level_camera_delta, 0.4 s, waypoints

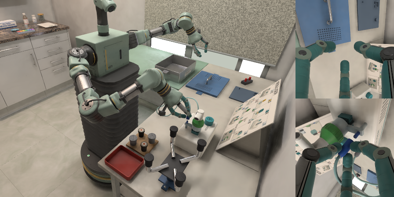R 201 533 662, 71 70 -8, -21 32 92, 15, tips 0 -15 148, 17 10 147, -6 10 144. L 376 444 1200, 56 82 -10, 82 -57 -8, 37, tips 0 27 146, 23 -13 146, -23 -13 147. Base. Camera 705, 2 57 82, 100 -4 0

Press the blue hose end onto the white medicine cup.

R500506499499501499485t500511495i499500500m503487495 L500500500500500500501t500500500i499500500m500500500 B500500500
